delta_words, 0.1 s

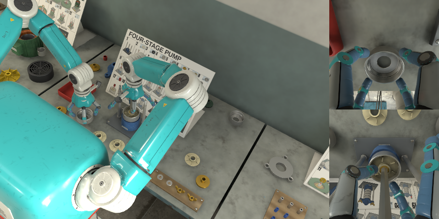R -15 884 809, 0 100 0, -20 0 98, 32, tips 0 -23 123, 85 0 117, 0 23 123, -85 0 117. L -206 972 825, 0 100 0, 98 0 20, 70, tips 0 42 123, 41 0 124, 0 -42 123, -41 0 123. Base. Camera 1004, 9 74 67, 99 -13 0

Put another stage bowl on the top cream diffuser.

R right 0 open 1t500500500i508500494m500501500r491500493 L down 2 close 8t500496500i495500499m500504500r504500500 B500500500
